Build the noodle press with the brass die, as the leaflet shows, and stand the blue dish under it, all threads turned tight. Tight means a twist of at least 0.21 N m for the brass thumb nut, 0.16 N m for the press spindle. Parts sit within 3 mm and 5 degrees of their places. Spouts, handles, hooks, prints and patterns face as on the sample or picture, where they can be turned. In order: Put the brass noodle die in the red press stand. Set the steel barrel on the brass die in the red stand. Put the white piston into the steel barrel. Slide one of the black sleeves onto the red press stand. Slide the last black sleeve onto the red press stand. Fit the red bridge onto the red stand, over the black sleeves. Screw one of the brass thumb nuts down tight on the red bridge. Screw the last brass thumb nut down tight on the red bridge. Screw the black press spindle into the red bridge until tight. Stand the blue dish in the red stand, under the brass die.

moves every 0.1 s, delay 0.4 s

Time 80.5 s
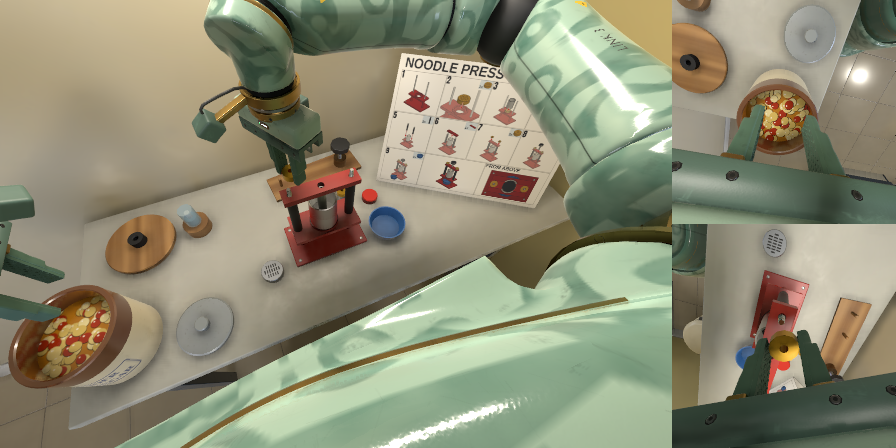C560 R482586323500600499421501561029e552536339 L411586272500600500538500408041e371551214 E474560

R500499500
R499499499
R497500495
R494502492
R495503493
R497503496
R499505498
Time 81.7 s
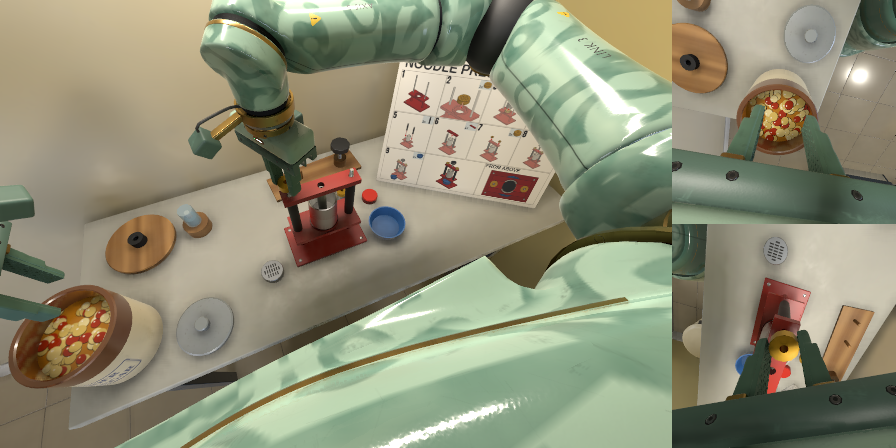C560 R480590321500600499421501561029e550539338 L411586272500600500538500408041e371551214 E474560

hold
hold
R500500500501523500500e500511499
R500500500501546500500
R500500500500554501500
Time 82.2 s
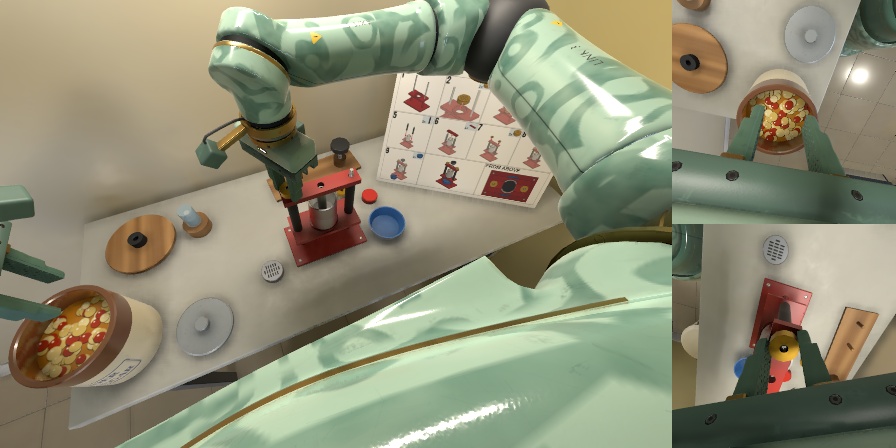C560 R480593321500600499421501561029e550541338 L411586272500600500538500408041e371551214 E474560

R500500500500554501500
R500500500501554500500
R500500500501553500500
R500500500500553500500
R500500500500554500500e499504499
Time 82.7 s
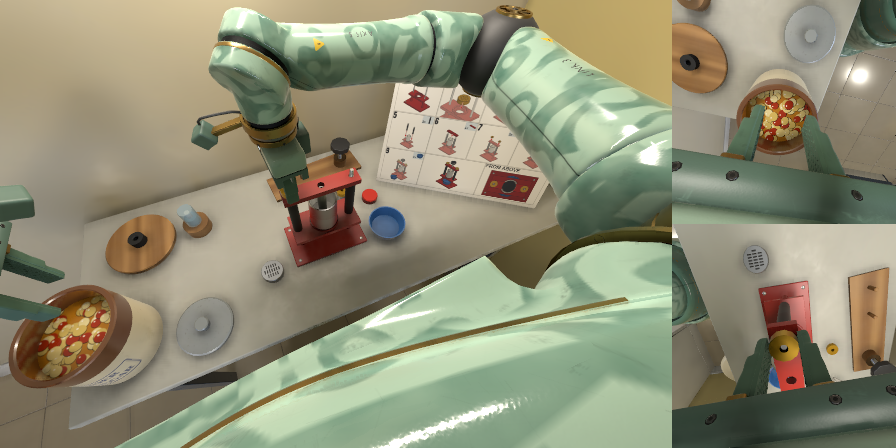C560 R480593321500600500455500589029e550546338 L411586272500600500538500408041e371551214 E474560

R500500500500555500500e499498500
R500500500500554499500e499497501
R500500500500554499500e499499500
R500500500500554499500e499500500
R500500500501554499500e499499500
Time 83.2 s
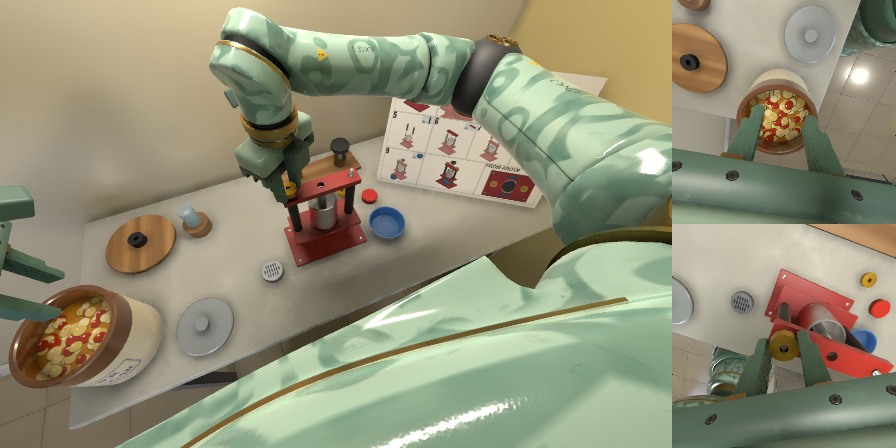C560 R480593321499600500562500578029e550552337 L411586272500600500538500408041e371551214 E474560

R500500500501554499500e499499500
R500499500500555499500e499500500
R500499500500554499500e499501500
R500499500500554499500e498500500
R500499500500554500500e500496501
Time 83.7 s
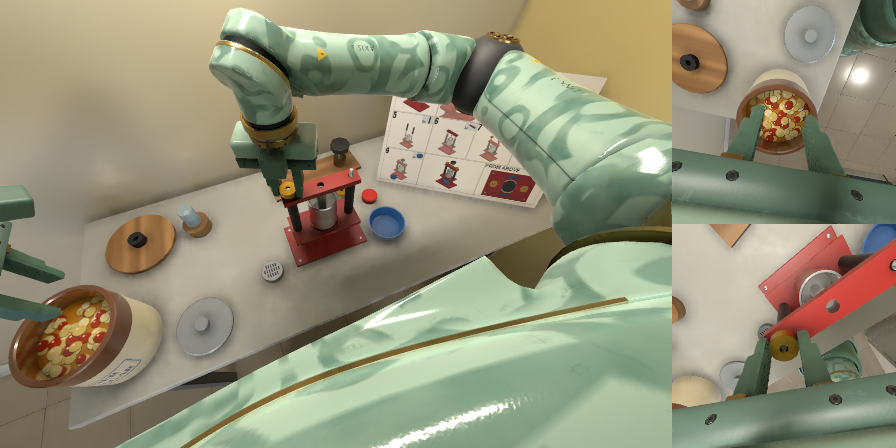C560 R480594321500600500599500487029e549551337 L411586272500600500538500408041e371551214 E474560

R500499500500553500500
R500499500500550500500
R500499500500531500500
hold
hold
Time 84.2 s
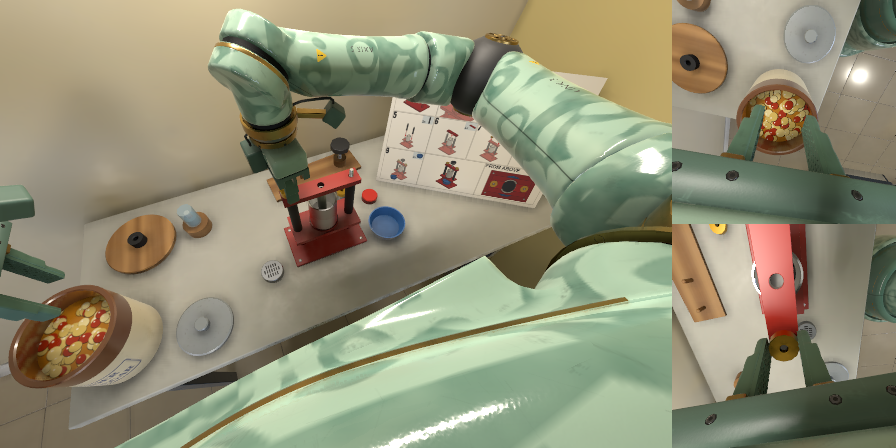C560 R480594321500600500539500408029e549551337 L411586272500600500538500408041e371551214 E474560

R500499500500500500500
R500499500500500500510
R500499500500500500509
hold
hold
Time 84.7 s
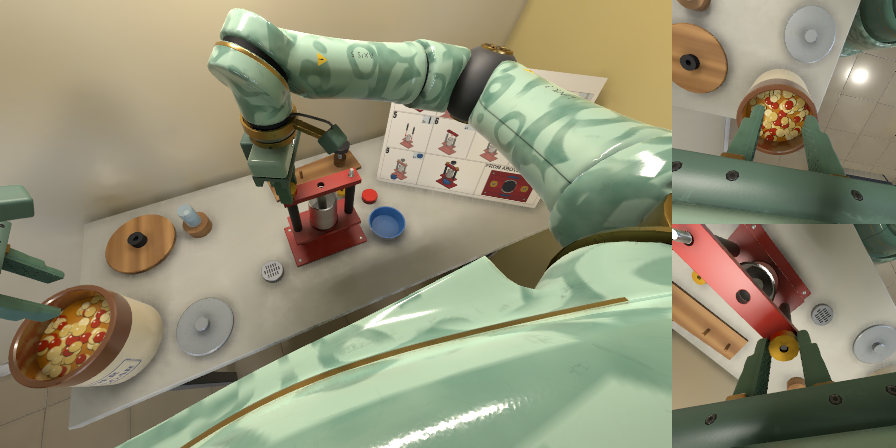C560 R480594321500600500492500400029e549554336 L411586272500600500538500408041e371551214 E474560

R500500499500496500500
R500500500500478500500
R500500500500459500500
R501499500500451500500
R501499500500449500500
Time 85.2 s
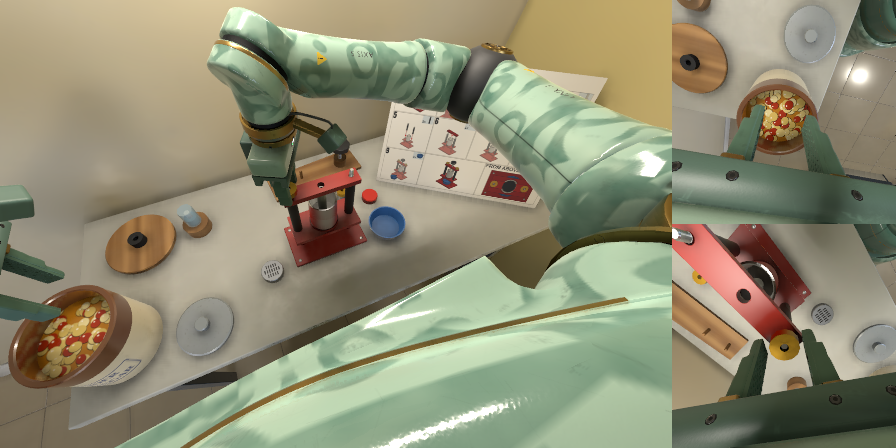C560 R480593321500600500491500400038e549554336 L411586272500600500538500408041e371551214 E474560

R501500499499449500500
R500500499499450500500
R500499500500450500500
R500499500500449500500
R500499499500449501500
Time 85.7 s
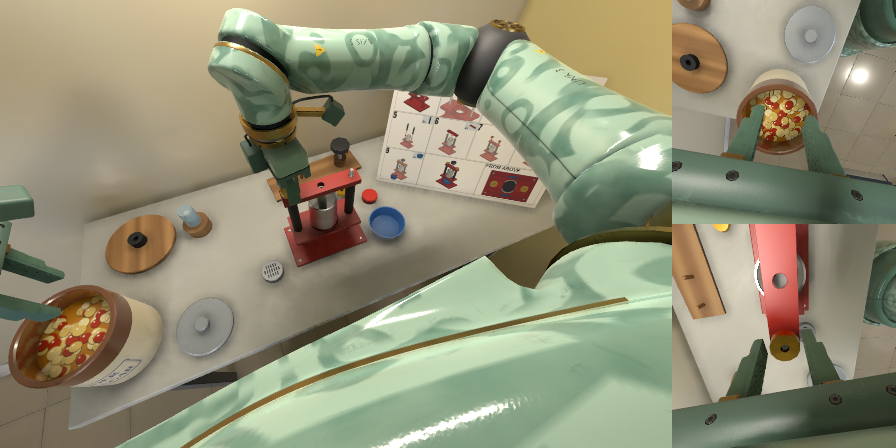C560 R480593321500600501560500420038e550548337 L411586272500600500538500408041e371551214 E474560

R501500500500449501500
R501500500500450500500
R500499499500449500500
R500499499499449500500
R501499500499449500500
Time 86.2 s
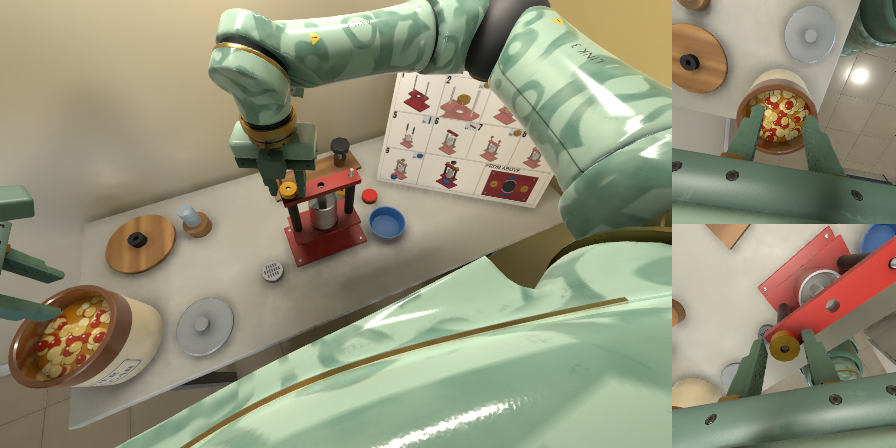C560 R480593321500600500600500505038e550539338 L411586272500600500538500408041e371551214 E474560

R501500500500449500500
R500500500500449500500
R500499499500449501500
R500499499499450501500
R501499500500449500500
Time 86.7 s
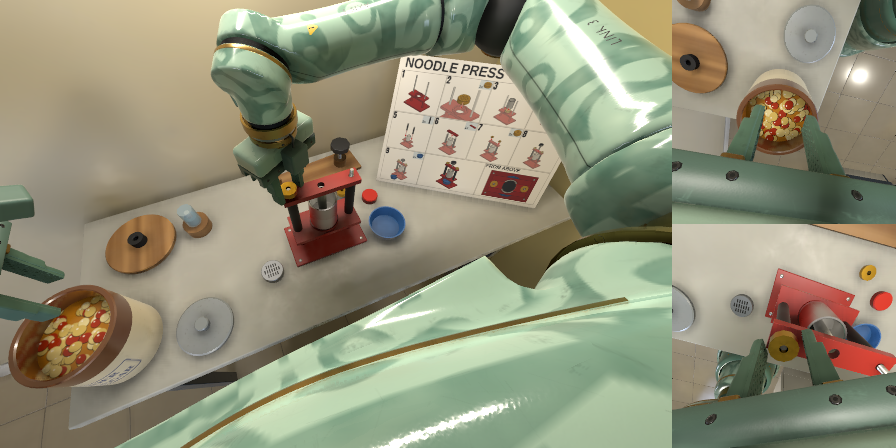C560 R480593321500600500552500586038e550532338 L411586272500600500538500408041e371551214 E474560

R500499500500449500500
R500500500499450500500
R500500500500449500500
R501499500500449500500
R501499499499450500500
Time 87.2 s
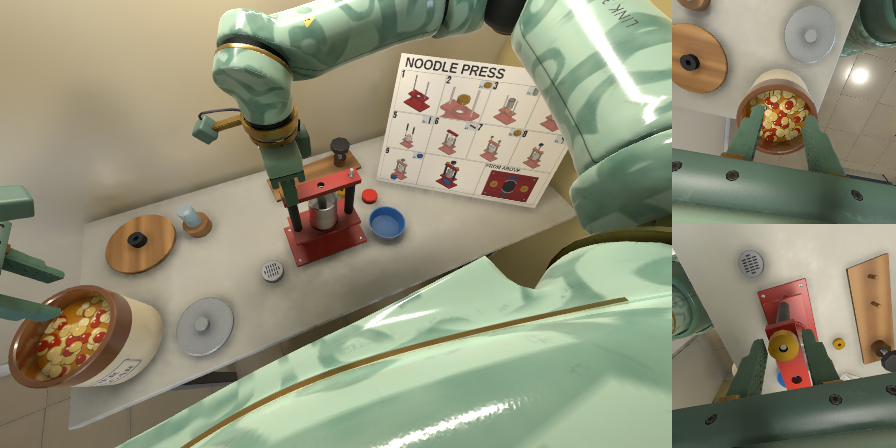C560 R480593321500600500457500590038e549526338 L411586272500600500538500408041e371551214 E474560

R500500499499449500500
R500499500500453500500
R500499500500471500500
R500500500500490500500
hold
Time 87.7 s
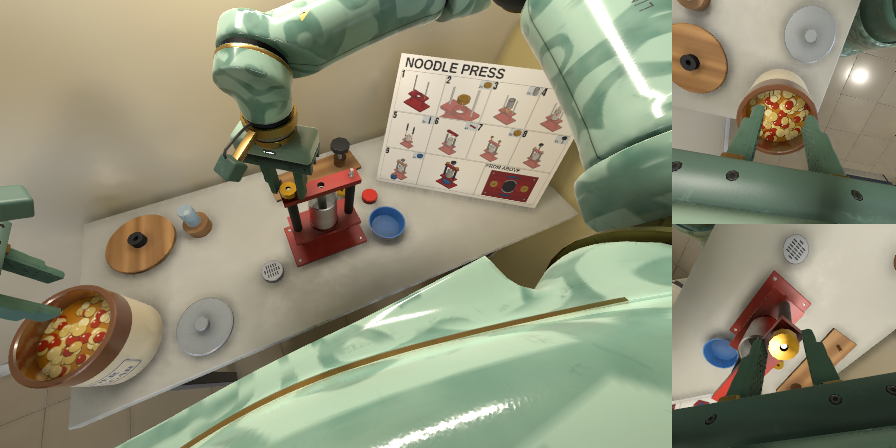C560 R480593321500600500403500524038e548521337 L411586272500600500538500408041e371551214 E474560

hold
hold
hold
R501499499
R502499499
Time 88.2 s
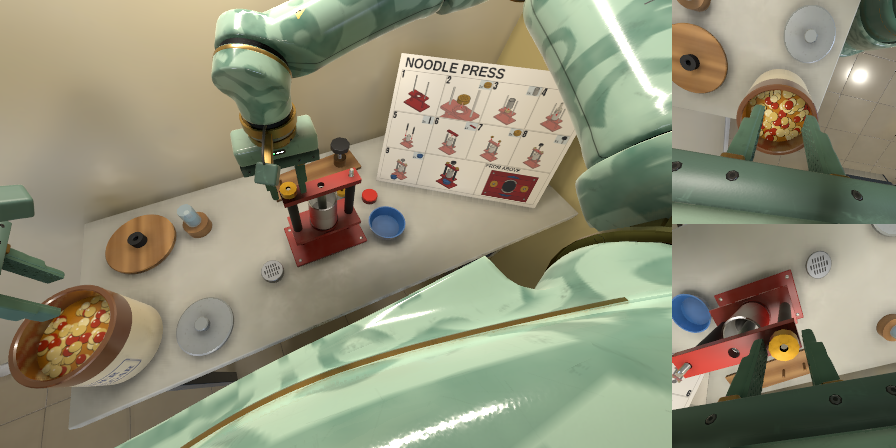C560 R480594321500600500405500469038e547519337 L411586272500600500538500408041e371551214 E474560

hold
hold
hold
R500500500500500500462
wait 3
R502500500500512500500
